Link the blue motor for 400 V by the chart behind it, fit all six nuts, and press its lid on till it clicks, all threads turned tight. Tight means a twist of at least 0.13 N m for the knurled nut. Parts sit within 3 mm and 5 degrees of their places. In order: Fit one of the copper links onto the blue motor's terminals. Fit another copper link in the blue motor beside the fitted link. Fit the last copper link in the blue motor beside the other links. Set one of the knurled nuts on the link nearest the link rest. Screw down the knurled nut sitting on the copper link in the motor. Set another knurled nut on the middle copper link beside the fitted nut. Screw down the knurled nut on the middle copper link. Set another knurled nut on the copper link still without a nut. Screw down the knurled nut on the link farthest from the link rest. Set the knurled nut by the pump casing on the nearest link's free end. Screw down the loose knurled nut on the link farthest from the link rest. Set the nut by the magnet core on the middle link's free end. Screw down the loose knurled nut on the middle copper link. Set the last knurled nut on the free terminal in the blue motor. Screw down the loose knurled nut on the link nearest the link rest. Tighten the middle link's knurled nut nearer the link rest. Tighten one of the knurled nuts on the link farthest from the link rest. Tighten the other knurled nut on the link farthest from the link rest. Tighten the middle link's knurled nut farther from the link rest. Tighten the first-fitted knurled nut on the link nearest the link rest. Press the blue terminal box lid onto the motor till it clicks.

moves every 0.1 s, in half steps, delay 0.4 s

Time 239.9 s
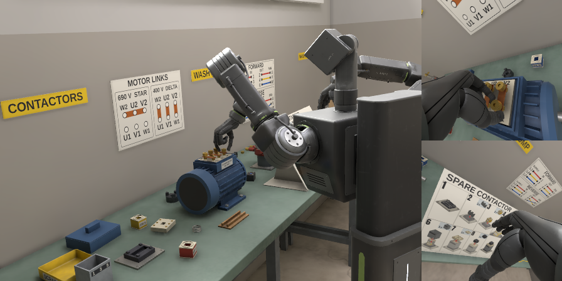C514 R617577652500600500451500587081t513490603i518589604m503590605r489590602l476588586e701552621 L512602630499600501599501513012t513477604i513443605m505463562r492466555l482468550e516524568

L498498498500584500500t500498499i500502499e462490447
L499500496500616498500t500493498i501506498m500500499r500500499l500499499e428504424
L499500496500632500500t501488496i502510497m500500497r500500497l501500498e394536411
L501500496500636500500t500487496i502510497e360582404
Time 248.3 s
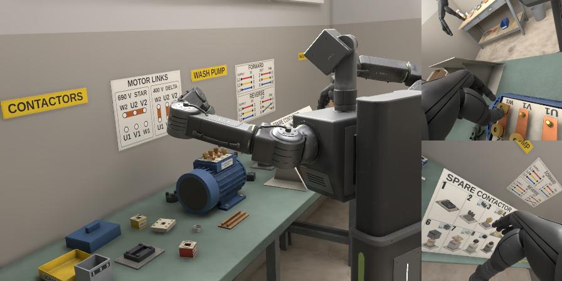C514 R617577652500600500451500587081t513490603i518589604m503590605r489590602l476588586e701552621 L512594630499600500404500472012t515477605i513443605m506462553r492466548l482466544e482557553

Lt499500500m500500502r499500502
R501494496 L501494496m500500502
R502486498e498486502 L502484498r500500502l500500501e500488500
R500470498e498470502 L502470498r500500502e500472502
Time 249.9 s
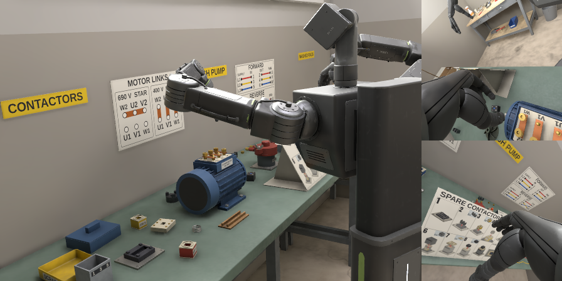C514 R617554652500600500451500587081t513490603i518589604m503590605r489590602l476588586e701532620 L512570630499600500405500469016t513480605i513441605m505464562r492466555l482467550e482536552

R500460498e500454502 L500462498e498454500
Re500468502 L502474498e498468500
Le500484500
hold
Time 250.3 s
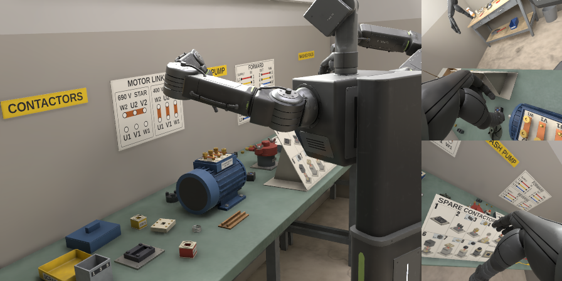C514 R617546652500600500451500587081t513490603i518589604m503590605r489590602l476588586e701523620 L512562630499600500405499469016t513480605i513441605m505464562r492466555l482467550e482528552

L500498498
hold
hold
hold
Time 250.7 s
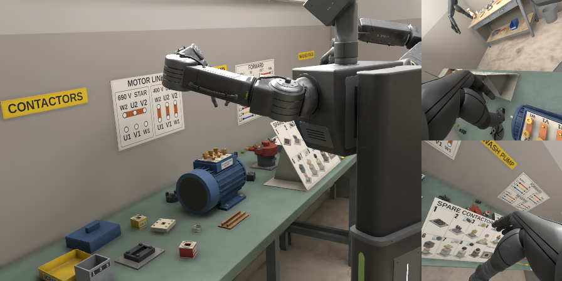C514 R617544652500600500451500587081t513490603i518589604m503590605r489590602l476588586e701520621 L512560630499600500405499469016t513480605i513441605m505464562r492466555l482467550e482524552

hold
B502496500
B505491500
B509486500
L507498503500500500500 B512481500
L505498503 B514476500
B517471500
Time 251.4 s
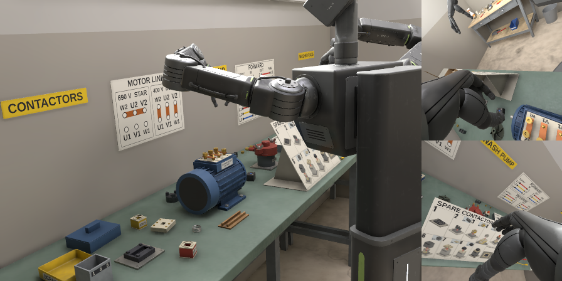C514 R617544652500600500451500587081t513490603i518589604m503590605r489590602l476588586e702520622 L513560631500600500405500469016t513480605i513441605m505464562r492466555l482467550e483524554

B520466500
B523462500
B525458501
B527454501
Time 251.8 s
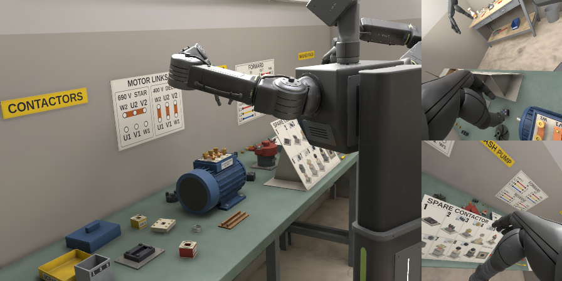C514 R623544663500600500451500587081t513490603i518589604m503590605r489590602l476588586e708520632 L518560641500600500405500469016t513480605i513441605m505464562r492466555l482467550e489524564

B529450500
B531447500
B533445500
B535442500
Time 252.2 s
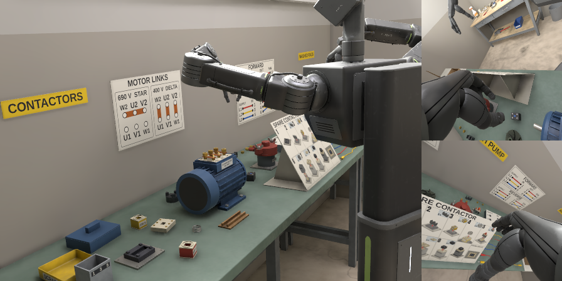C514 R631544678500600500451500587081t513490603i518589604m503590605r489590602l476588586e718520650 L527560656500600500405500468016t513480605i513441605m505464562r492466555l482467550e499524581

B536440500
B537438500
B538437500
B538436500
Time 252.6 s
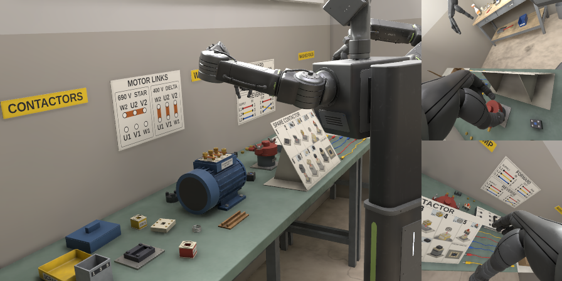C514 R645544701500600500451500587081t513490603i518589604m503590605r489590602l476588586e731520674 L541560679500600500405500468016t513480605i513441605m505464562r492466555l482467550e513524605

B538435500
B538435500
B539435501
B538436501
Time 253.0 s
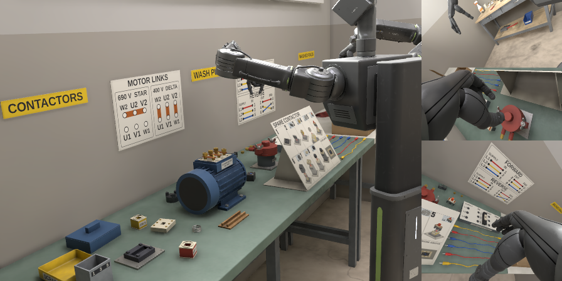C514 R662544732500600500451500587081t513490603i518589604m503590605r489590602l476588586e747520701 L558560710500600500405500468016t513480605i513441605m505464562r492466555l482467550e528524632

B537438500
B536440500
B535441500
B533444500
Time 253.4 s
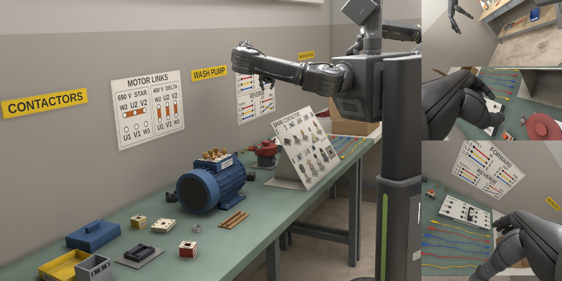C514 R676544756500600500451500587081t513490603i518589604m503590605r489590602l476588586e763520729 L572560734500600500405500468016t513480605i513441605m505464562r492466555l482467550e544524660

B532447500
B530450500
B528453500
B526457500
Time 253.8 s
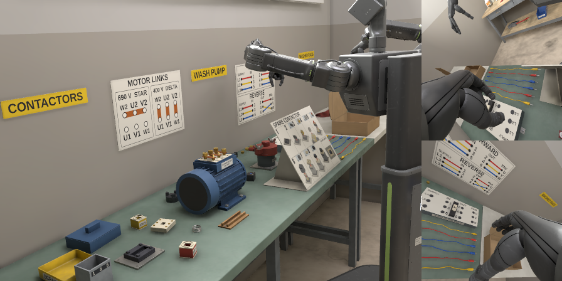C514 R691544782500600500451500587081t513490603i518589604m503590605r489590602l476588586e778520754 L587560760500600500405500468016t513480605i513441605m505464562r492466555l482467550e559524685

B523461500
B520465500
B518470500
B515475500
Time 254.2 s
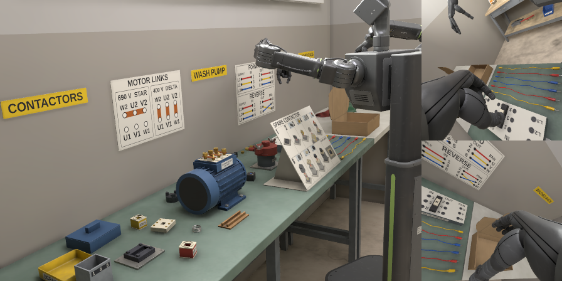C514 R705544806500600500451500587081t513490603i518589604m503590605r489590602l476588586e789520775 L600560784500600500405500468016t513480605i513441605m505464562r492466555l482467550e570524706

B512480500
L497500494 B509484501
B506490501
B503495500
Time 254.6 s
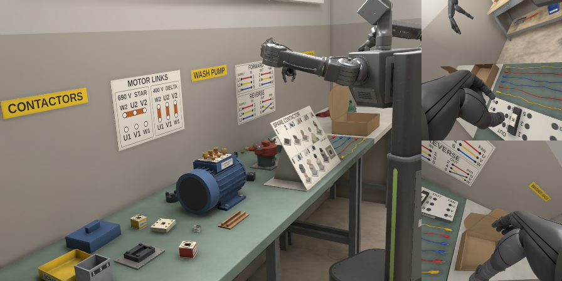C514 R712544818500600500451500587081t513490603i518589604m503590605r489590602l476588586e797520788 L607560796500600500405500468016t513480605i513441605m505464562r492466555l482467550e578524719

hold
hold
hold
hold
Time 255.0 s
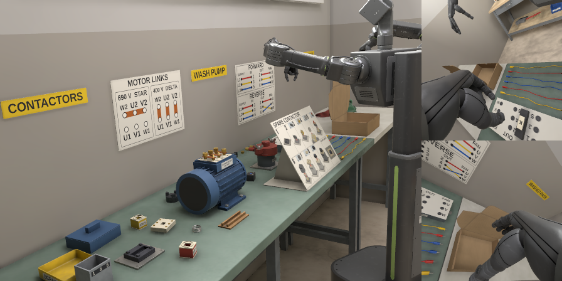C514 R715544824500600500451500587081t513490603i518589604m503590605r489590602l476588586e799520793 L611560802500600500405500468016t513480605i513441605m505464562r492466555l482467550e581524723

hold
L500482498500486500500t500503500i500497500
L493470495500470500500
L472480488500448500500i499498500
